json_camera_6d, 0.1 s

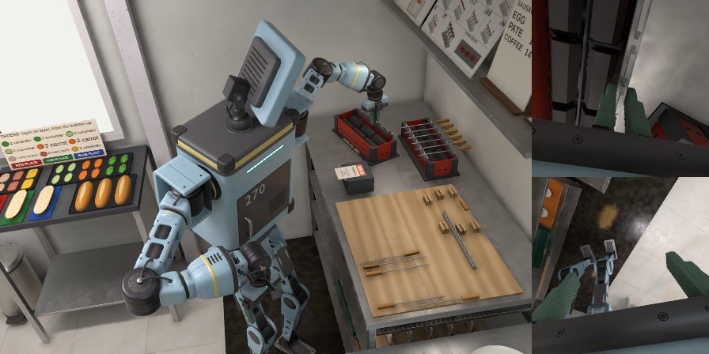R -4 385 1484, 12 78 61, -66 52 -54, 110. L 497 -257 2279, 11 78 61, 92 -32 24, 12. Base. Camera 1337, -12 -79 -61
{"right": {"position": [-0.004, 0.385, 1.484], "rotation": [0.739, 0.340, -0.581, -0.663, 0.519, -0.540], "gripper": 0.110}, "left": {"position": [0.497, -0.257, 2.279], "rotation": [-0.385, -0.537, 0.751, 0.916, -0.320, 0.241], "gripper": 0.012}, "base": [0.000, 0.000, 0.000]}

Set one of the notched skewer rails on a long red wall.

{"right": {"position": [-0.004, 0.385, 1.484], "rotation": [0.739, 0.340, -0.581, -0.663, 0.519, -0.539], "gripper": 0.110}, "left": {"position": [0.497, -0.258, 2.281], "rotation": [-0.385, -0.536, 0.751, 0.916, -0.320, 0.241], "gripper": 0.000}, "base": [0.000, 0.000, 0.000]}
